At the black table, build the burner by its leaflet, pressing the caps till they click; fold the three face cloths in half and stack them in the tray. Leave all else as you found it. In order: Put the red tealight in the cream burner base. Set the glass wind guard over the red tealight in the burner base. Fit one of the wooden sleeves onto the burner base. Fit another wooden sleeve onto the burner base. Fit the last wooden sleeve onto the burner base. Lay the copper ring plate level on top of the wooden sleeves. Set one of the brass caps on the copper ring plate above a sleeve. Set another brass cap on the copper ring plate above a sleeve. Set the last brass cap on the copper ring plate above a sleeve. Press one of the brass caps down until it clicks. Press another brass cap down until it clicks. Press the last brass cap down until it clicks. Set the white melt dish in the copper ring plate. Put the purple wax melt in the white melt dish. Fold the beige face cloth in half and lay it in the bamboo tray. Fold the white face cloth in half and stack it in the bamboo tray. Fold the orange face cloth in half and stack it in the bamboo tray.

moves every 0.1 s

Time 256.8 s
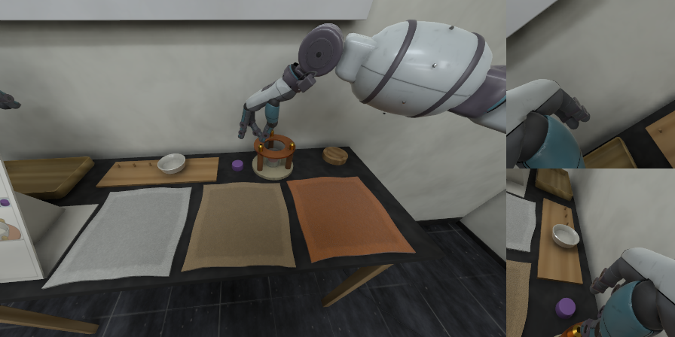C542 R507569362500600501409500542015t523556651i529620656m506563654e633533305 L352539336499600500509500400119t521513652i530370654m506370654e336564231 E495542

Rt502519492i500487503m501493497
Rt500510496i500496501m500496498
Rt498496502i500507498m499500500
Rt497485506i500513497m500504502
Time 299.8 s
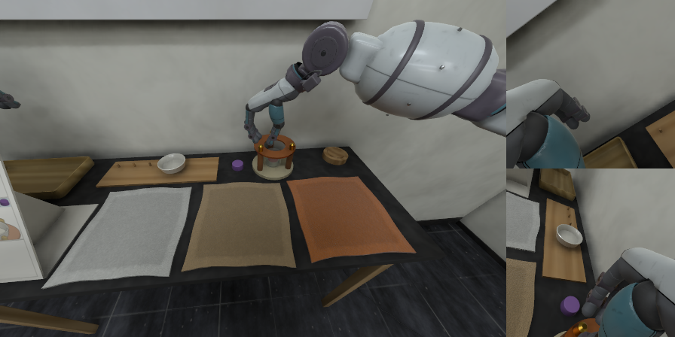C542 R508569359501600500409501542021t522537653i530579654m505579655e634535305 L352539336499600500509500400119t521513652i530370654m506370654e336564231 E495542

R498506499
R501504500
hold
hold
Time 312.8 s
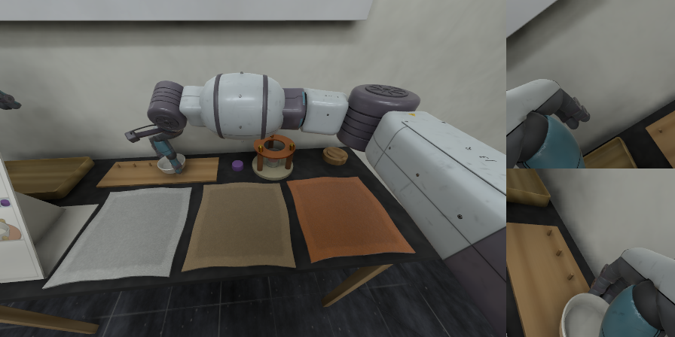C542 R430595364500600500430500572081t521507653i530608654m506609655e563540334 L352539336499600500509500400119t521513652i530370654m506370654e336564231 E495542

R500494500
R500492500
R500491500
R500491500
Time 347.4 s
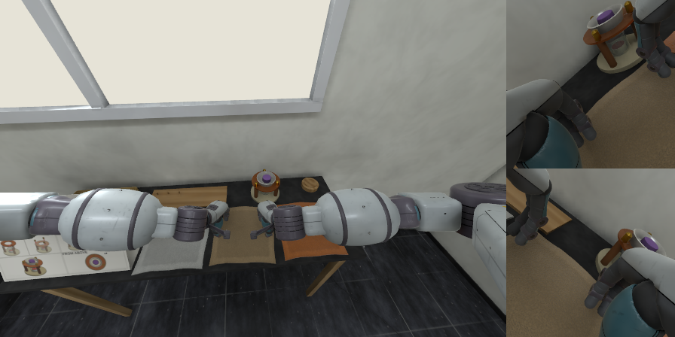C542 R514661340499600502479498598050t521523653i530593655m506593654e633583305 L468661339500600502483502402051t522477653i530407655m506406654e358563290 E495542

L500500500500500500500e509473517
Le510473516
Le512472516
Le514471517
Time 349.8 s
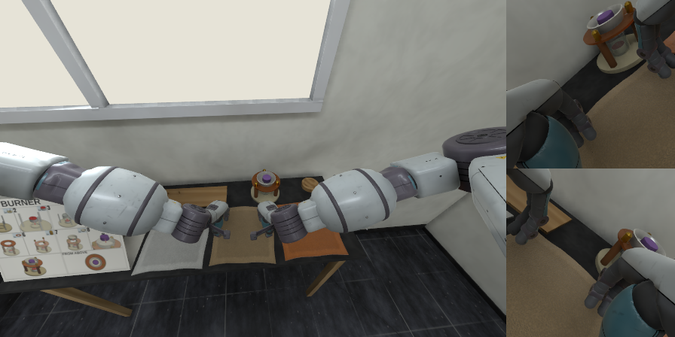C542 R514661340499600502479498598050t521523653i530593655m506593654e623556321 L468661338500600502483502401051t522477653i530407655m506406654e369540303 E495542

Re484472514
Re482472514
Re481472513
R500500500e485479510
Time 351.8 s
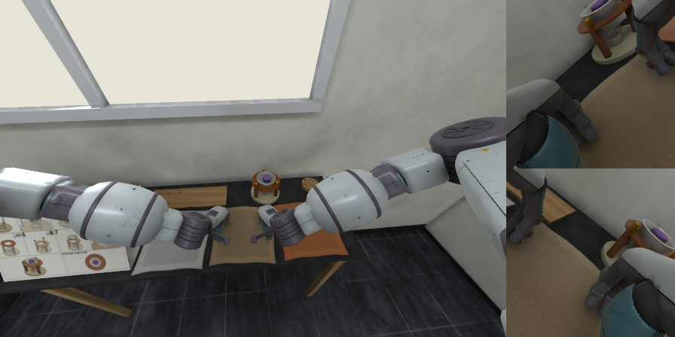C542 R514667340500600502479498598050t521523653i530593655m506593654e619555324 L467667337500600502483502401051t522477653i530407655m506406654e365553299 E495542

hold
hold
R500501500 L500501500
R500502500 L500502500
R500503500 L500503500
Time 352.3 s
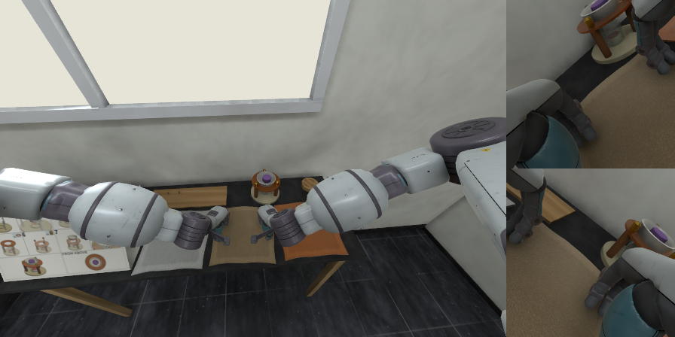C542 R514668340500600502479498598050t521523653i530593655m506593654e619555324 L467668337500600502483502401051t522477653i530407655m506406654e365553299 E495542

R500503500 L500503500
R499503500 L500503500
R499503500 L500504500
R500503500
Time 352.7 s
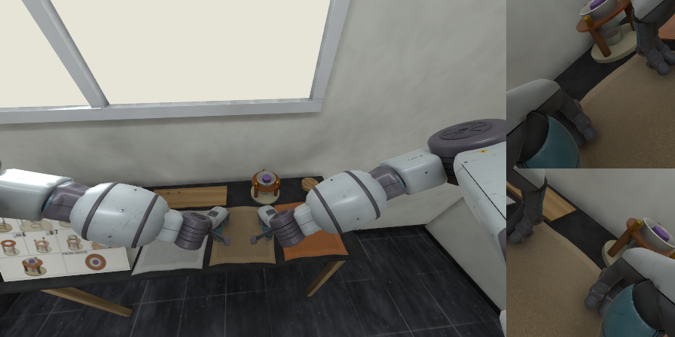C542 R514669340500600502479498598050t521523653i530593655m506593654e619556324 L467668337500600502483502401050t521477653i530407655m506406654e365554299 E495542

L500503500
Rm500501500
L500502500
Ri499500500
L500503500
Li501500500
Rt501500501 Lm499501501
Lt501501501
Rm501501501 Lm500501500
Rt501502500i500498500m500499501 Lt501499501i500502500m500502500
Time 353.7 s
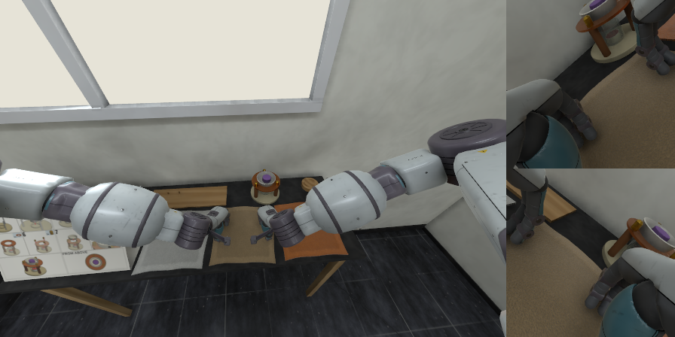C542 R514669340500600502479498598050t521523654i529593655m506593654e619556324 L467668337500600502483501401050t521477654i530407655m505407655e365554299 E495542

Rt501504499m500499500 Lt501497499m500503499
Rt501508498i500495499m500498499 Lt501492499i499505499m500504499
Rt501512498i500493499m500497499 L500503500t501490498i499507499m500505499
Rt501512498i500493499m500496499 Lt501489498
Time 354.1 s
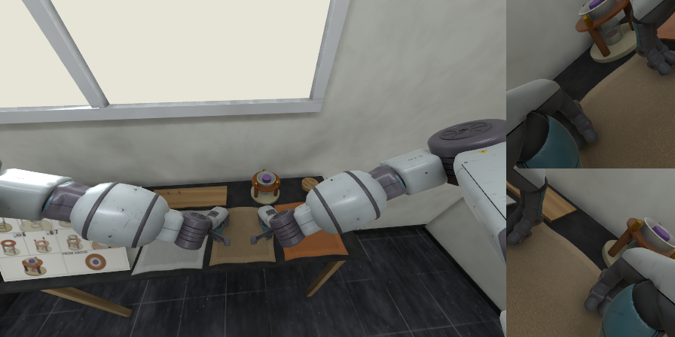C542 R514669340500600502479498598040t522530652i529588654m506592654e619556324 L467668337500600501483501402043t521474653i530412654m505411654e365553299 E495542

Rt501516497i500490498m500494499 Lt502483497i500509498m500505499
R500503500i500491498m500494499 Lt502487498i500507499
Rt500507499i500494499 Lt501493499i500504499
Rt500499501i500498500m500497500 Lt500500501i500501500m500502500
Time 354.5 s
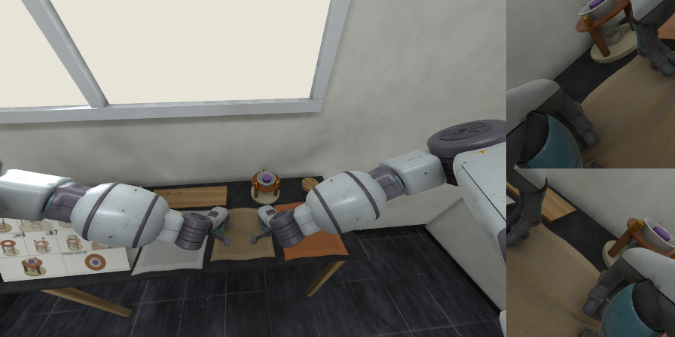C542 R514669340500600502479498598023t522541650i530582653m506587653e619556324 L467669337500600502483502402027t522463651i530417653m505415653e365554299 E495542

R501503499t500496502i500501501 L499502500t500502501
Rt499495502m500498501 L499503500t500504501i500499501
Rt499494502 Lm500501501
Lt499504501
Rm500498500
Lt499505502
Rt499494501i500502501m500499500 Li500498501
Rt499492501i500504501m500500501 Lt499507501i500496501m500498500
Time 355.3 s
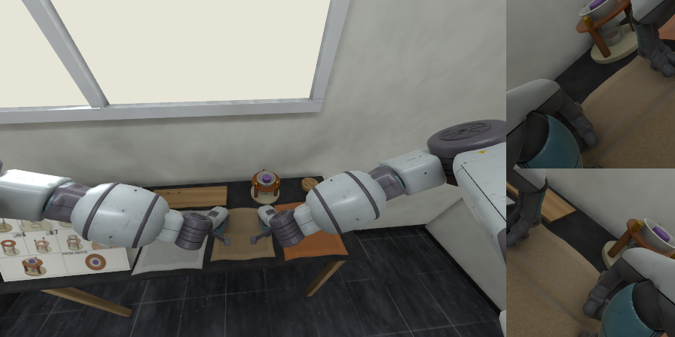C542 R514669341500600503479498598025t522539652i530582654m506586654e619556324 L467669338500600502483502402027t522463652i530417654m506416654e365554299 E495542

R501503498t499491501i500505501m500501500 Lm500497500
Rt500491501 Lt499508501i500496500
Rt500491501i500505500 Lt499509501i500496500
Rt500495501i500501500m500499500 Lt499508502i500498501m500500501
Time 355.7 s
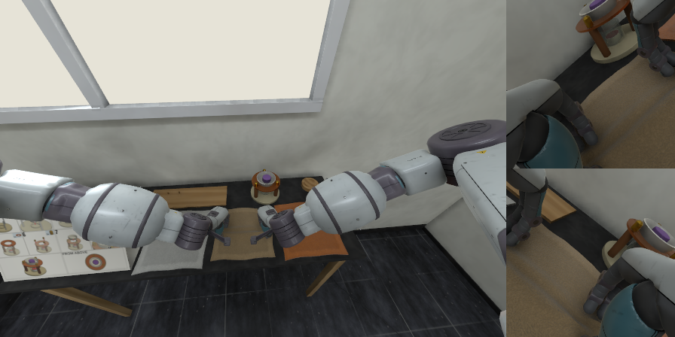C542 R514669340500600502479498598032t521534652i530584654m506587654e619556324 L467669337500600502483502402029t522464652i530416654m506414654e365554299 E495542

Rt500499501m500500501 Lt499506502i500498501m500499501
Rt500504500i500496500m500499500 L499503499t500500501i500501500m501500500
Rt501509499i500493499m500497499 Lt500495499i500504499m500502499
Rt501513497i500490498m500495499 Lm500503499
Rt502516496i500489497m500493498 L499503500t500492498i500507498m500504499
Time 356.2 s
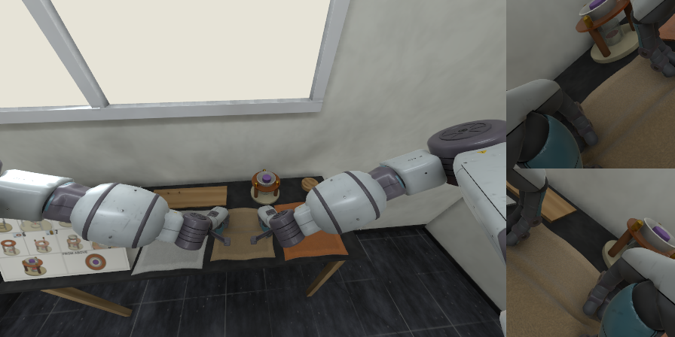C542 R514669340500600502479498598025t522538652i530580654m506586654e619556324 L467669337500600502483502402027t522463652i530416654m506416654e365554299 E495542

Rt502516495i500489497m500493498 Lt501489497i500508498m500504499
Rt501511497i500491498m500494499 Lt502482495i500512497m500506498
Rt500506499i500494499 Li500510498m500505499
Rt500503499
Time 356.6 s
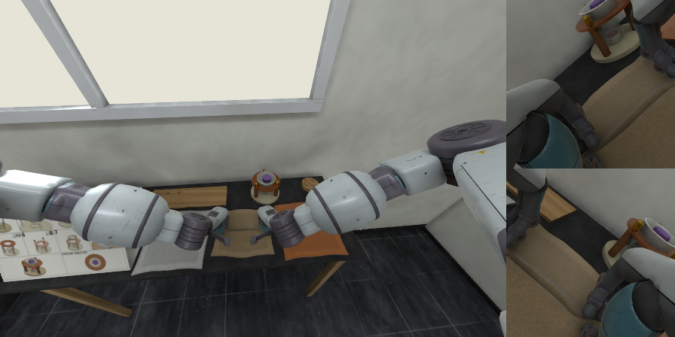C542 R514669340500600502479498598008t523549649i530575653m506580653e619556324 L467669337500600502483502402007t523450649i530424652m506422652e365554299 E495542

R501503498t499501500i500497499m500498500 L499502499t500498500m500502500
Rt499498501i500498500m500499501 L499503499t499501501i499503500m500501501
R501504499t499495502i500500501m500500501 Lt499504502i500501500m500500501
Rt499494502i500501501m500501501 L499504499t499506503i500500501
L499504499t499506502
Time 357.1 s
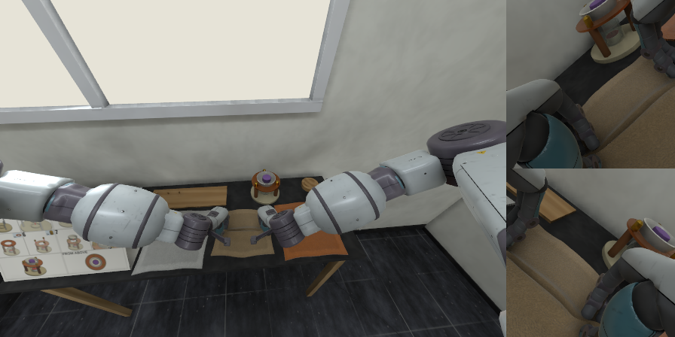C542 R514669341500600503479497598010t523546651i530575653m506579653e619557324 L467669338500600502483502402008t523452650i530424653m506423653e365554299 E495542

Rt499495502 Lt499506502i500499501m500499501
R501503499t499497501i500500501 Lt499508502i500497501
Rt500503499i500497499m500499500 Lt499506502m500498501
R501504499t500508498i500493498m500497499 L499503499t500501501i500500501m500499501
Ri500494498 Lt500497500i500503500m500501500
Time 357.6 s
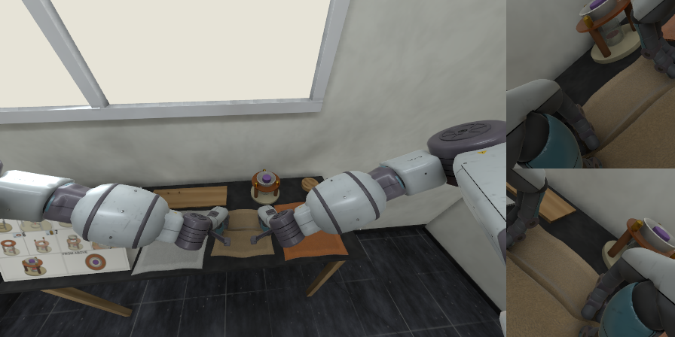C542 R514669341500600502479498598009t523547651i530574653m506578653e619556324 L467669338500600502483502402011t522454651i530424654m506423654e365554299 E495542

Rt500508498i499493498m500496499 Lt500493498i500505498m500502499
R501503498t501513496i499489497m500494499 Lt501488496i500509497m500504499
Rt501514495i499488496 Lt501486495i499510497m500505499
Rt502515495i500487496m500494499 Lt502484494i499512496m500505498
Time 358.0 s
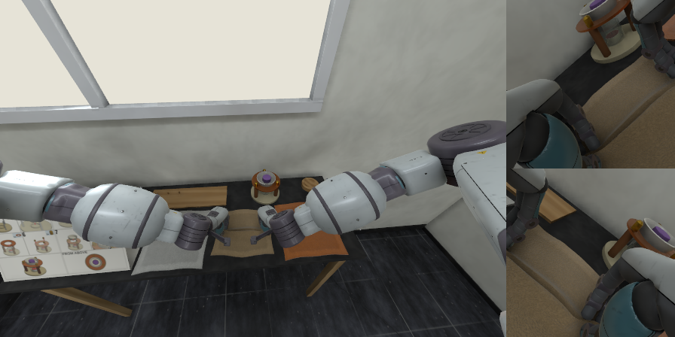C542 R514669340500600502479498598005t522549651i529574654m506576653e619556324 L467669338500600502483502402005t522451651i530426653m506425653e365554299 E495542

Rt502516494i500486495 Li499512496m500505498
Rm500495498 Lt502485494i500513496
R501504499m501494498
Lt502485494
hold
Ri499486495m500495498 L499504498t502484494m500504499
Rt501517494 Li499513496
hold
L499503499t502484494
Ri500485495m500494498 Li500514496m501504499
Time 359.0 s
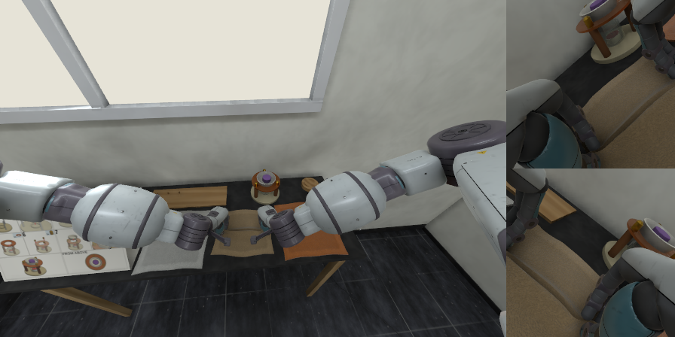C542 R514669341500600502479498598003t522550651i530573654m506574653e619556324 L467669338500600503483503402002t522449651i530427654m506428653e365555299 E495542

hold
Lt502483493i499514495m500505498
Rt502518493 Li499514495
R501503499
R501500499e503503498 L499501498e498503497
R501497499i499485495e507505495 L499496498e495504494
R501491500499499500500e511504492 L499491499499499500500e492504492
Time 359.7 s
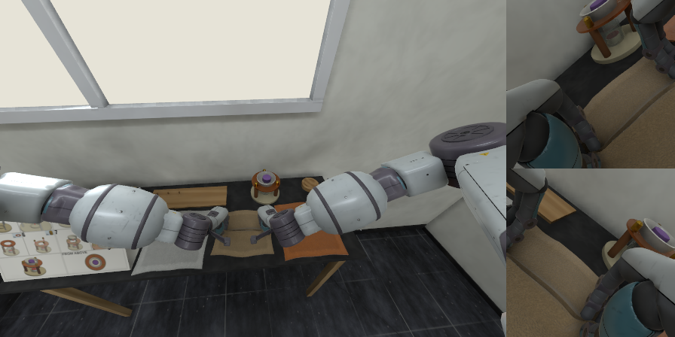C542 R514668340500600502479498598002t522550651i530572654m506572653e620557322 L467668337500600502483502402001t522449651i530427654m506429653e364555297 E495542

R501485501e510498493 L499486499i499514495e493499493
R502484501i500485494m501495498e506492496 L499484499
R501484502 L500484500
R501485502499499499500 L500485500499499501500
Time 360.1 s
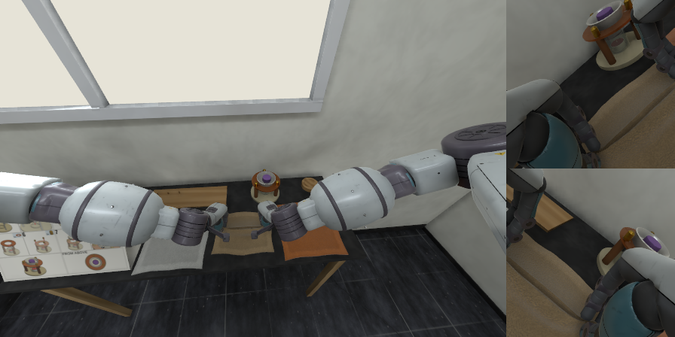C542 R514662341499600502478498598002t522549651i530572654m506572653e623555321 L467662337500600502484502401001t522449651i530427654m505429652e361553295 E495542

R501485501m500495498 L499485500
R501484502500499500500 L499484500499499500500
R502484501500499500500e504487498 L500484499e498488499
R501484501e503485499 L500484499500499500500e499488500
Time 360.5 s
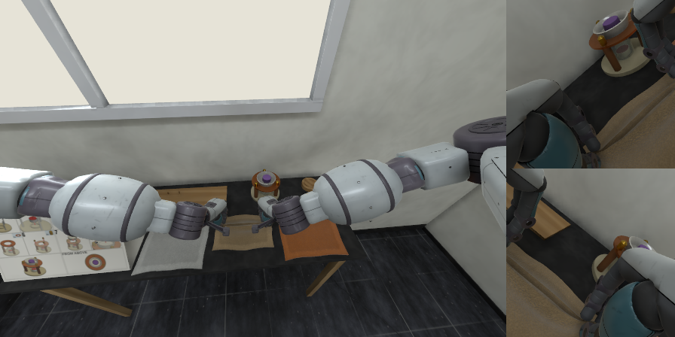C542 R514654341500600501476499597002t522549651i530572654m506572653e625550320 L467654337500600501485501401001t522449651i530427654m505429652e360549295 E495542

R501484501499499500500 L499484500e499489499
R501484501 L499485500499499500500
R501484502 L499485500
R501484502500499499500 L499484500499499501500
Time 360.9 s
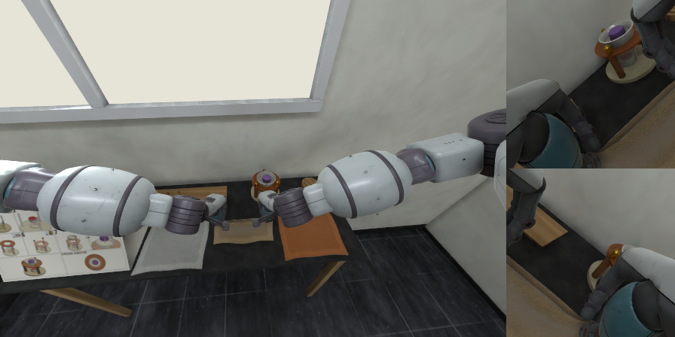C542 R514647342500600500475500597002t522549651i530572654m506572653e627545319 L467647337500600500486501401001t522449651i530427654m505429652e359544294 E495542

R501484501e502486498 L499484500
R501484501499499500500e503485497 L500484500500499500500
R501484502499499500500 L499483500500498500500
R501485501 L499485499
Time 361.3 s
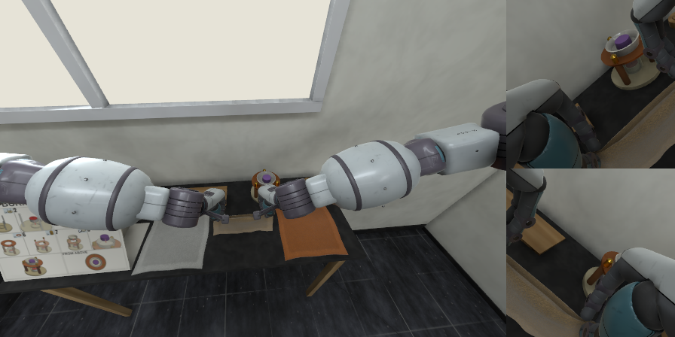C542 R514640343500600500474500596002t523549651i530572654m506572653e628540318 L467640337500600500488500401001t522449651i530427654m505429652e359541293 E495542

R501484502 L499484500499499500500e500487499
R501485501500499499500 L499486500
R501488501 L500488500
R501491501e502490498 L499491500500499501500t502482493
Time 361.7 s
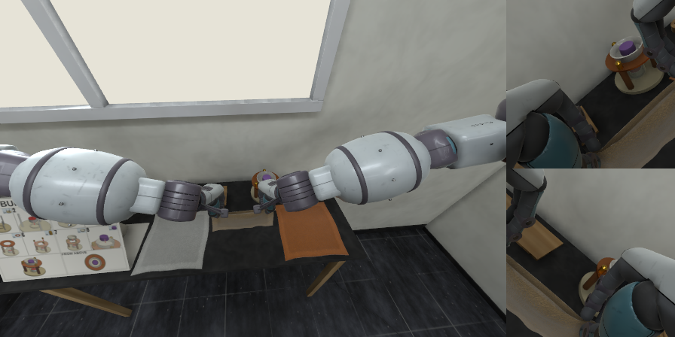C542 R514633343500600500473500596002t523549651i530572654m506572653e629536317 L467634336500600500489500401001t522449651i530427654m505429652e358536292 E495542

R501495501499500500500 L499495500
R501498501 L499498500
hold
Lm501505499
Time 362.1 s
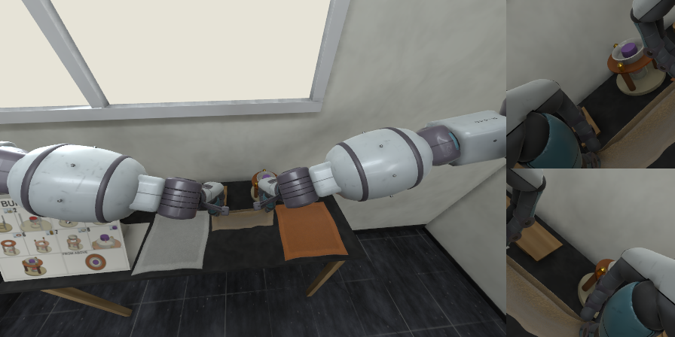C542 R514632343500600499473501596002t523549651i530572654m506572653e629535317 L467632337500600500490500401001t522449651i530427654m505429653e359535292 E495542

hold
hold
R502500500 Li500515495
hold
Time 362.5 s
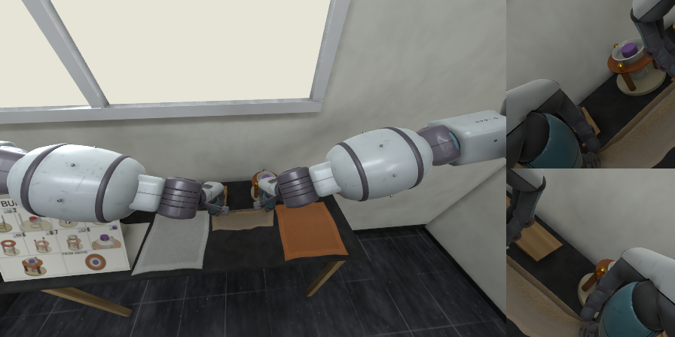C542 R514632343500600499473501596002t523549651i530572654m506572653e629534317 L467632337500600500490500401000t522449651i530427654m506429653e359535292 E495542

Lm500505498
Lt502481493
hold
hold
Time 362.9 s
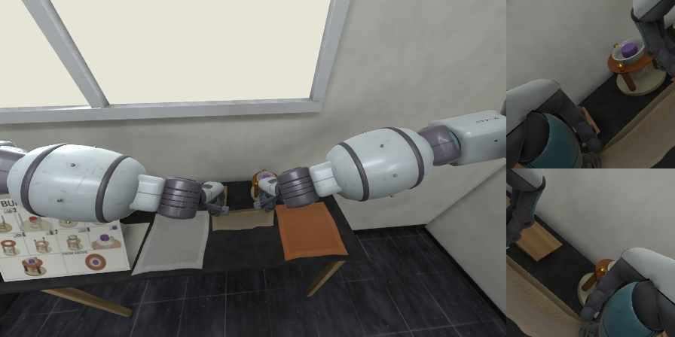C542 R514632343500600499473501596002t523549651i530572654m506572653e629534317 L467632337500600500490500401000t522449652i531428654m506429653e359535292 E495542

Lt502481492i499515494
Lm500506498
hold
hold
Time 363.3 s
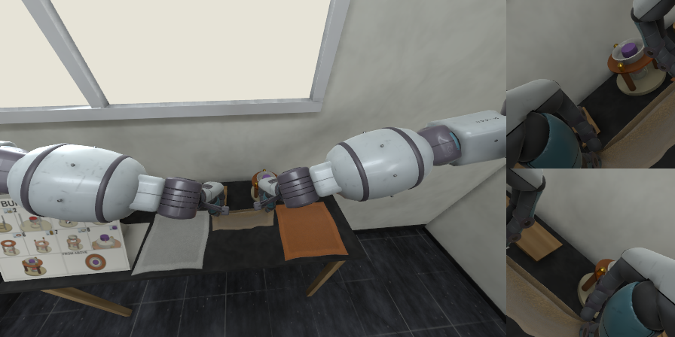C542 R514632343500600499473501596002t523549651i530572654m506572653e629534317 L467632337500600500490500401000t523449652i531428654m506430653e359535292 E495542

Lt502480492i498516494
hold
hold
Ri499485494 Lt502480492
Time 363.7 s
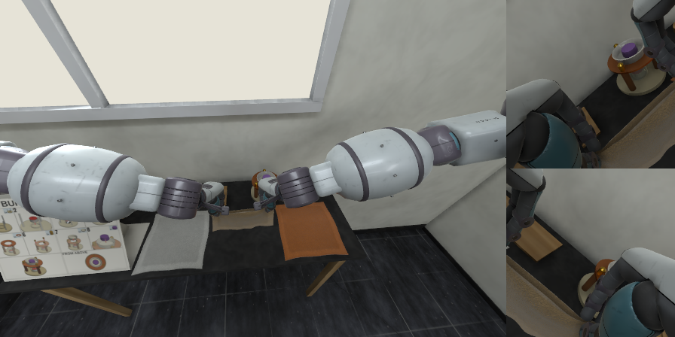C542 R514632343500600499473501596002t523549651i530572654m506572653e629534317 L467632337500600500490500401000t522449652i529427654m506430653e359535292 E495542

hold
hold
Rt502519493
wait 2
Ri500484494m500495498
R501498502 L499499502
R501494505 L499494505
R500488509 L499488509
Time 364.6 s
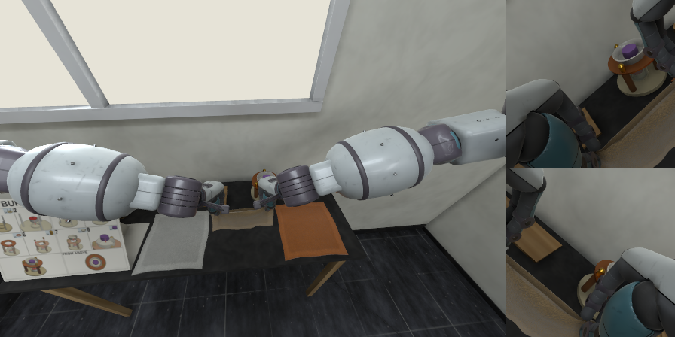C542 R514631344500600499473501596002t523550652i530572654m506572653e629534316 L467631338500600500490500401000t522449652i529427654m506430653e359534292 E495542

R499482513501500500500 L498482513
R499478516e500483497 L498478516e499483498
R499476517 L498476517e500481497
R499477517 L498476518e500483497
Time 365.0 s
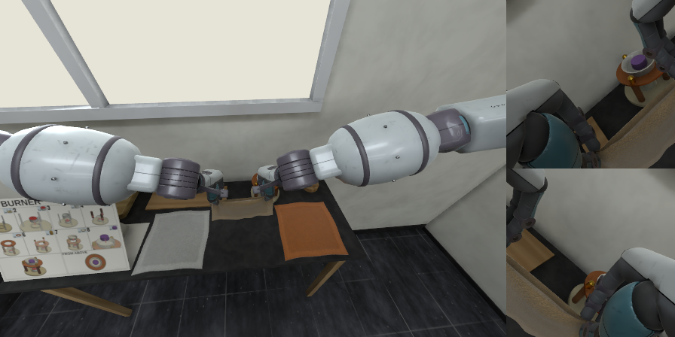C542 R513622350500600500472500596002t523550652i530572654m506572653e629527316 L467623344500600500490500401000t522449652i529427654m506430653e359528291 E495542

R499479519 L498479519e502486499
R498482520 L498482520e500488499
R498483522 L498483523e502489500
R498485524501499500500 L498485524e502491501
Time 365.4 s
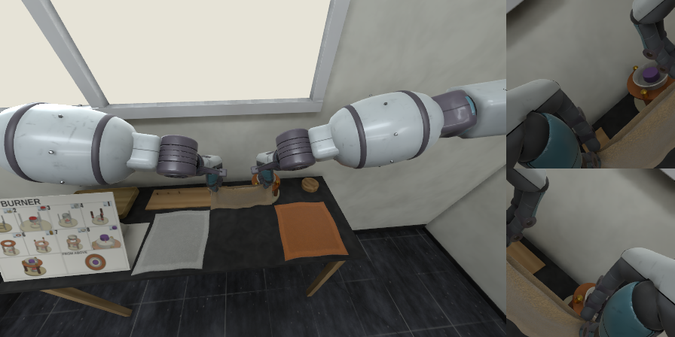C542 R513614358500600500473501596002t523550652i530572654m506572653e628522315 L466614352500600499490499401000t522449652i529427654m506430653e359523291 E495542

R498487526 L498488526500500499500e504492502
R498491526 L497491527e506494504
R497491528 L497491528e507493505
R498494527 L497495526
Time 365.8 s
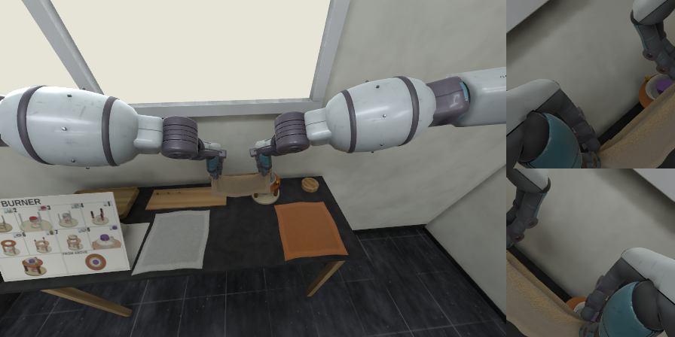C542 R512610368500600500472500596002t523550652i530572654m506572653e626519317 L465610362500600499490499401000t522449652i529427654m506430653e362520293 E495542

R498494524 L498494524
R499495519 L498495520
R499497513 L498497514
R499497508 L499498508
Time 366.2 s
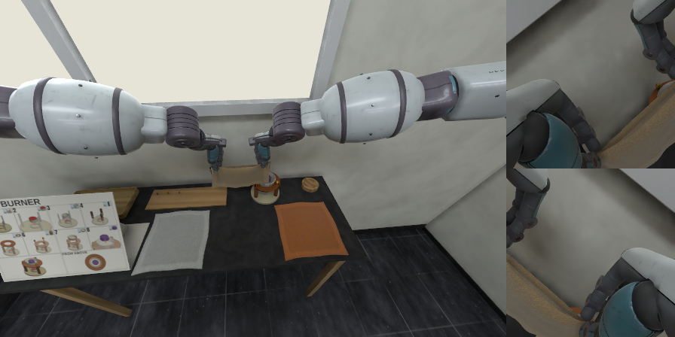C542 R511608378500600500472500596002t523550652i530572654m506572653e623519318 L464608372500600499490499401000t522449652i529427654m506430653e364519294 E495542

R500499503
hold
hold
hold
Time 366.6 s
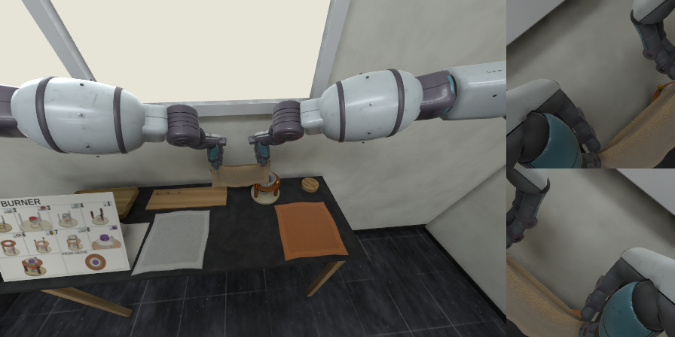C542 R511608379500600500472500596002t523550652i530572654m506572653e623519318 L464608373500600499490500401000t522449652i529427654m506430653e364519295 E495542

hold
hold
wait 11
B500502500
B500504500
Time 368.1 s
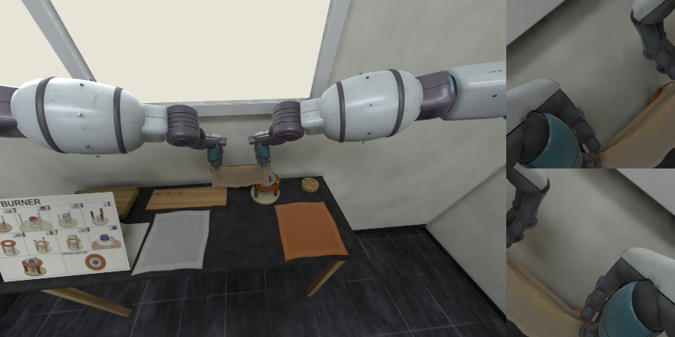C542 R511608379500600500472500596002t523550652i530572654m506572653e623519318 L464608373500600500490500401000t522449652i529427654m506430653e363519295 E495542

B500507500
B500509500
B500511500
B500512500
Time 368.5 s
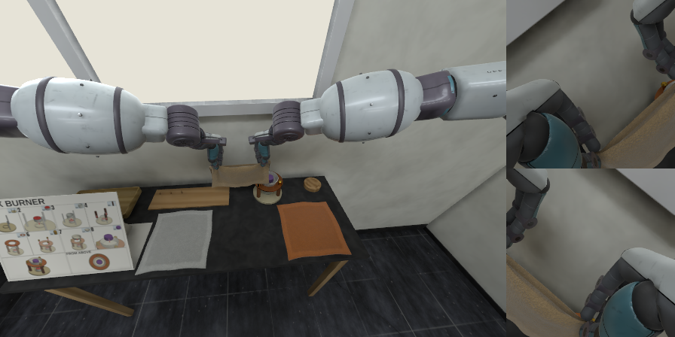C542 R511608379500600500472500596002t523550652i530572654m506572653e623519318 L464608373500600500490500401000t522449652i529427654m506430653e364519295 E495542

B501514500
B501516500
B500518500
B500520500
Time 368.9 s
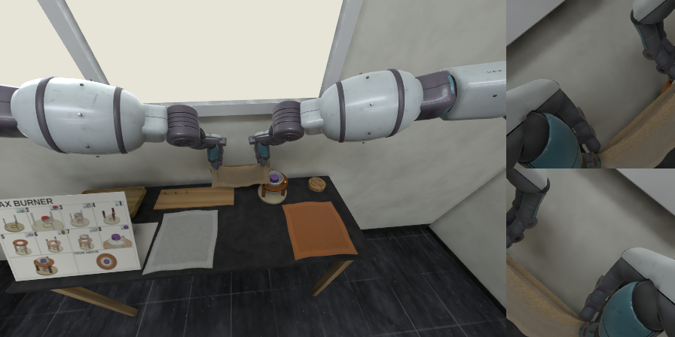C542 R511608379500600500472500596002t523550652i530572654m506572653e622519318 L464608373500600500490500401000t522449652i529427654m506430653e362519295 E495542

R499499500 B501522500
L499499500 B501524500
B500526500
B500527499
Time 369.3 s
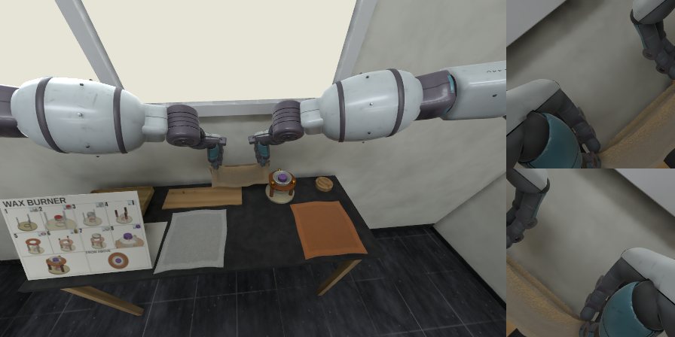C542 R511608379500600500472500596002t523550652i530572654m506572653e623519318 L464608373500600500490500401000t522449652i529427654m506430653e364519295 E495542

B501528499
B501530500
B501532500
B501533500
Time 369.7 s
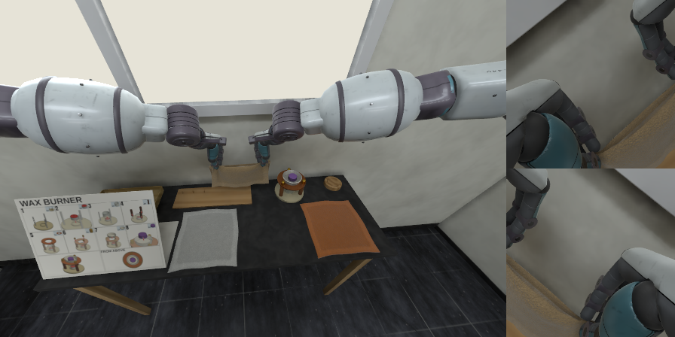C542 R511608379500600500472500596002t523550652i530572654m506572653e623519318 L464608373500600500490500401000t522449652i529427654m506430653e363519295 E495542

B501534500
B500535500
B500536500
B501536500
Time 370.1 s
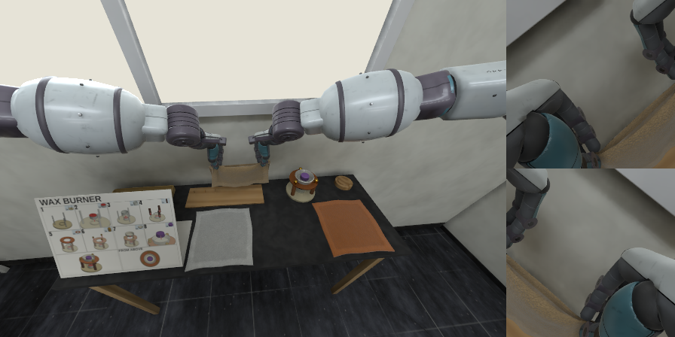C542 R511608379500600500472500596002t523550652i530572654m506572653e623519318 L464608373500600499490500401000t522449652i529427654m506430653e364519295 E495542

B501537500
B501539500
B501540499
B501540499
